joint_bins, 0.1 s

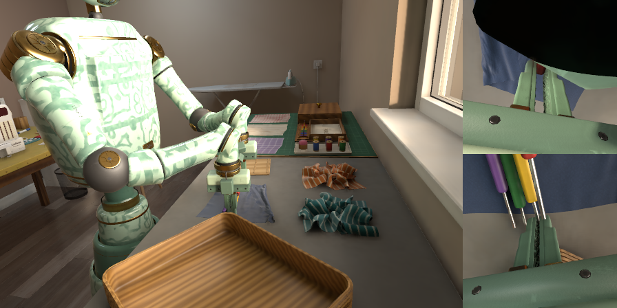R joints 46 20 -63 89 81 -114 -5, 439 -98 32, 0 -1 -100, 99 14 0, 3. L joints 36 8 -46 92 80 -137 18, 427 61 63, 0 0 -100, -99 -13 0, 10. Torso joints 370. Base. Camera 670 -792 454, -28 90 -33, 96 27 -8

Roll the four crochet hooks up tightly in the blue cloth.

125 129 130 132 128 124 132 9 128 128 128 128 128 128 128 18 128 128 128 128
